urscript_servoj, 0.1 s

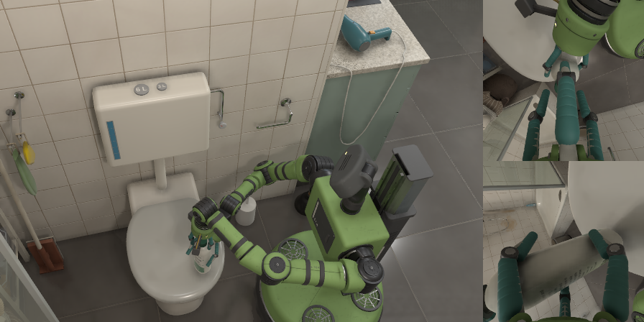R joints 23 36 -31 117 -139 53 66, 550 -89 120, 68 54 -50, -3 -66 -75, 88. L joints 98 -9 -79 50 -90 99 148, 530 -91 243, 2 -5 -100, -100 1 -2, 58. Torso joints 353. Camera 729 710 1846, -21 -55 -80, -96 27 7
servoj([0.3936, 0.6333, -0.5342, 2.0484, -2.4309, 0.9269, 1.1489]) # right
rq_move(36) # right
servoj([1.7022, -0.1554, -1.3735, 0.8647, -1.5782, 1.7349, 2.5900]) # left
rq_move(111) # left
set_torso([0.353])

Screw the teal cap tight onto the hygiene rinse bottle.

servoj([0.3943, 0.6350, -0.5331, 2.0506, -2.4277, 0.9277, 1.1497]) # right
rq_move(88) # right
servoj([1.7071, -0.2270, -1.3978, 0.7267, -1.5746, 1.7783, 2.7332]) # left
rq_move(211) # left
